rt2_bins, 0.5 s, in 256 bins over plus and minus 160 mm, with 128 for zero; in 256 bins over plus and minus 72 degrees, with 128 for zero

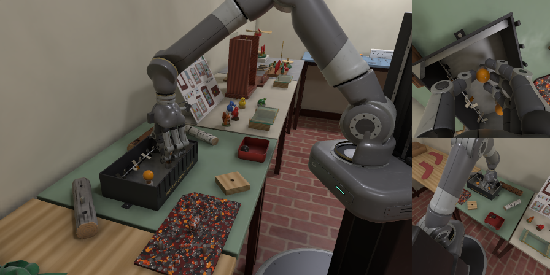R 565 -258 59, 1 0 -100, -53 85 -1, 25, tips 0 -21 177, 30 16 178, 0 27 177, -30 17 178. Base. Camera 618 626 528, -18 -89 -43, -98 19 2

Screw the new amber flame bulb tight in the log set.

0 128 128 128 128 127 28 238 128 128 128 128 128 128 128 128 128 128 128 128 128 128 128
